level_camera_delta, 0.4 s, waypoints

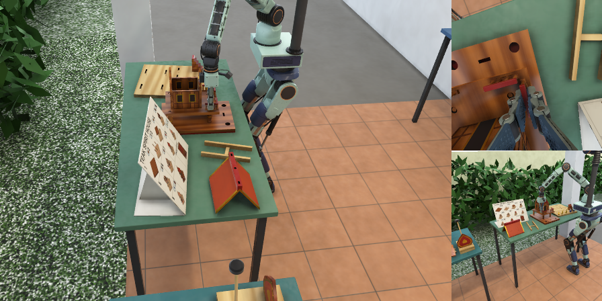R -33 1025 1588, 0 100 0, 11 0 -99, 6. Base. Camera 1903, 2 63 78, 100 -4 0

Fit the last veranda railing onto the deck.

R500510500500500500494 B500500500
